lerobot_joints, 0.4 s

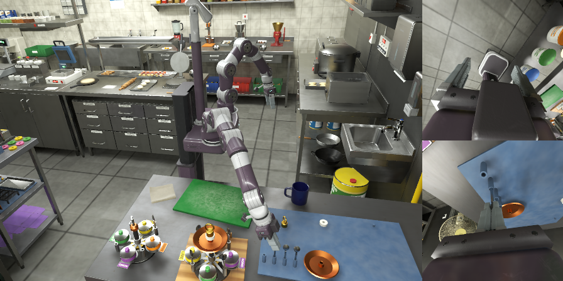R joints 61 61 27 34 27 44 -67, 415 -691 109, 41 -9 -91, 20 98 -1, 6. L joints 46 -1 36 107 20 36 -42, 318 387 234, 18 -10 -98, 32 -93 16, 94. Torso joints 823. Base. Camera 404 -1511 1041, -23 84 -50, 97 24 -5
{"right_j1.pos": 61.4, "right_j2.pos": 60.7, "right_j3.pos": 27.3, "right_j4.pos": 33.6, "right_j5.pos": 27.1, "right_j6.pos": 44.5, "right_j7.pos": -67.5, "right_grip.pos": 6, "left_j1.pos": 45.8, "left_j2.pos": -0.7, "left_j3.pos": 35.6, "left_j4.pos": 107.4, "left_j5.pos": 20.4, "left_j6.pos": 36.3, "left_j7.pos": -42.4, "left_grip.pos": 100, "t1.pos": 822.7, "forward.pos": 0.0, "left.pos": 0.0, "turn_left.pos": 0.0}

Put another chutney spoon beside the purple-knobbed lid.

{"right_j1.pos": 61.4, "right_j2.pos": 60.4, "right_j3.pos": 27.3, "right_j4.pos": 33.8, "right_j5.pos": 27.0, "right_j6.pos": 44.6, "right_j7.pos": -67.3, "right_grip.pos": 0, "left_j1.pos": 45.8, "left_j2.pos": -0.7, "left_j3.pos": 35.6, "left_j4.pos": 107.5, "left_j5.pos": 20.5, "left_j6.pos": 36.2, "left_j7.pos": -42.4, "left_grip.pos": 100, "t1.pos": 822.7, "forward.pos": 0.2, "left.pos": -0.1, "turn_left.pos": 0.0}
